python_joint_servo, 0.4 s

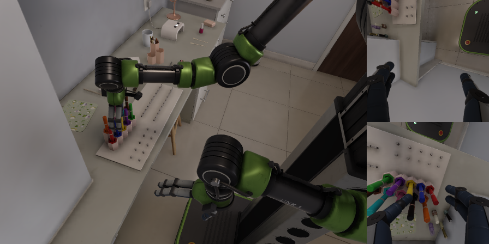R joints -27 24 69 -31 -96 -84, 561 -8 151, -4 15 -99, -33 93 16, 65, tips 0 -39 144, 12 43 147, -12 43 147. L joints 0 -42 140 0 -110 0, 243 222 207, 47 0 -88, -88 0 -47, 126, tips 0 75 145, 12 -74 147, -12 -74 147. Torso joints 741. Base. Camera 231 464 785, 13 -65 -75, -95 -31 11
right.servo_j([-0.480, 0.414, 1.199, -0.539, -1.668, -1.469])
right.gripper.move(0.065)
right.move_thumb(0.000, -0.039, 0.144)
right.move_index(0.012, 0.043, 0.147)
right.move_middle(-0.012, 0.043, 0.147)
left.servo_j([0.006, -0.729, 2.436, 0.001, -1.915, -0.005])
left.gripper.move(0.126)
left.move_thumb(0.000, 0.075, 0.145)
left.move_index(0.012, -0.074, 0.147)
left.move_middle(-0.012, -0.074, 0.147)
torso.move(0.741)
base.move(0.000, 0.000, 0.000)

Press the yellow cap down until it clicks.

right.servo_j([-0.466, 0.411, 1.207, -0.502, -1.670, -1.489])
right.gripper.move(0.076)
right.move_thumb(0.000, -0.049, 0.146)
left.servo_j([0.006, -0.724, 2.438, 0.001, -1.925, -0.005])
torso.move(0.739)
